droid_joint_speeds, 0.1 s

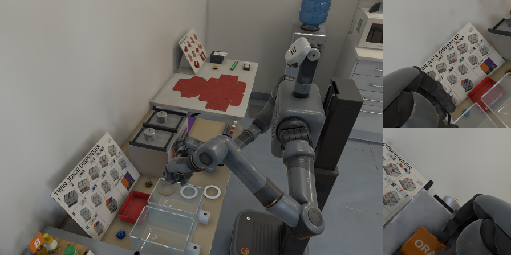R joints 15 14 -56 89 -68 -62 89, 570 15 147, 75 -10 -65, 65 1 76, 10, tips 16 34 123, 25 61 125, 6 60 124, -13 42 58. L joints -18 69 42 130 80 -79 11, 450 429 376, 8 -1 -100, -98 18 -9, 17, tips 17 -30 123, 25 -64 124, 6 -63 125, -13 -40 66. Torso joints 640. Base. Camera 247 1094 1115, 19 -79 -59, -97 -24 1

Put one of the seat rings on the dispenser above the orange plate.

[0.12, 0.06, -0.14, -0.34, -0.65, -0.16, 0.69, 0.90, 0.000, 0.000, 0.000, 0.000, 0.000, 0.000, 0.000, 0.000, 0.000, 0.001, -0.005, 0.010, 0.00, 0.00, 0.00, 0.00, 0.00, 0.00, 0.00, 0.82, 0.000, 0.000, 0.000, 0.000, 0.000, 0.000, 0.000, 0.000, 0.000, 0.000, 0.000, 0.000, 0.000, 0.000, 0.000, 0.00]
